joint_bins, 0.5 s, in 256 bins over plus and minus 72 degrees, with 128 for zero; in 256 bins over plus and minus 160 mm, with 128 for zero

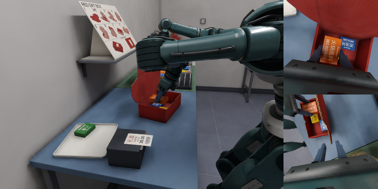R joints 78 26 -63 71 89 -95 -52, 560 -112 225, -3 34 -94, 100 8 -1, 32. L joints 85 30 -105 115 51 -78 97, 455 86 99, 44 4 -90, 7 -100 0, 53. Torso joints 416. Base. Camera 67 802 453, 53 -76 -38, -83 -55 -4

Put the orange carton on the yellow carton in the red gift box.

128 128 128 128 128 128 128 74 124 127 126 126 124 131 129 117 130 128 128 128
